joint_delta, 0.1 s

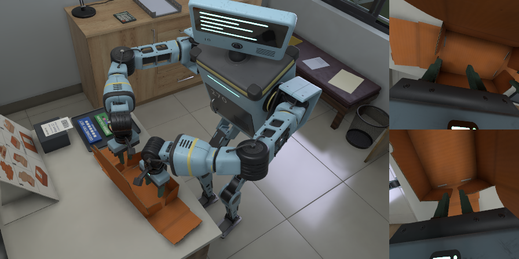R joints 116 25 -99 85 91 -82 -30, 551 -117 78, 0 0 -100, 100 0 0, 25. L joints 122 18 -105 81 98 -77 61, 555 73 94, 1 -1 -100, 1 -100 1, 60. Torso joints 419. Base. Camera 955 610 1081, -52 -48 -71, -73 68 8

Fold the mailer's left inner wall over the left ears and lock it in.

R488497494488495510492502 L499582513545498506463500 T499 B500500500
